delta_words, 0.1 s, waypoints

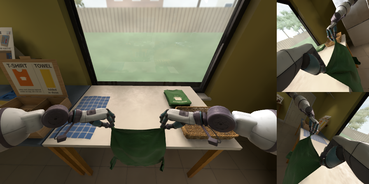R 144 455 319, -36 91 18, -79 -41 45, 0, tips 20 48 154, 30 63 155, 6 62 155. L -160 461 328, 35 92 17, -82 39 -43, 0, tips 19 -51 154, 25 -65 155, 7 -62 155. Base. Head 0 35. Camera 580, 0 57 82, 100 0 0

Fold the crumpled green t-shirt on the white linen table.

R right 2 down 17 away 57 cw 9 tipright 2t504530488i499480491m501491496 L down 18 away 57 ccw 5 tipleft 1 open 1t505471488i504521491m500508496 B499501500 E497500
